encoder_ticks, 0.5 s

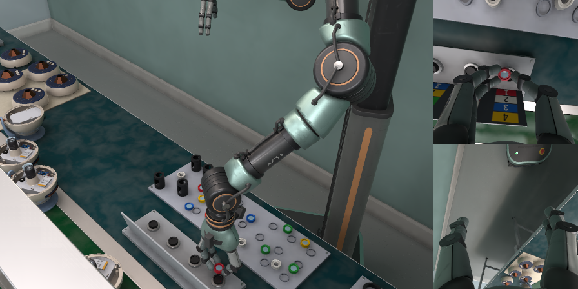R joints 6 0 109 0 -115 -90, 433 -237 266, 0 0 -100, 0 100 0, 126, tips 0 -75 146, 12 74 147, -12 74 147. L joints -24 46 64 60 -49 -53, 203 584 43, 0 -1 -100, -89 46 0, 16, tips 0 17 145, 12 -17 146, -12 -16 146. Torso joints 931. Base. Camera 61 1229 893, 18 -77 -61, -97 -23 1
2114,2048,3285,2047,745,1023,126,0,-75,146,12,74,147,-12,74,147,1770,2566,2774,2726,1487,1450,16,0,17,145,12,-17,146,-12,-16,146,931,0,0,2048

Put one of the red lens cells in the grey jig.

2113,2048,3285,2047,745,1023,126,0,-75,146,12,74,147,-12,74,147,1801,2566,2712,2749,1490,1394,1,0,14,145,12,-15,146,-12,-14,146,931,0,0,2048
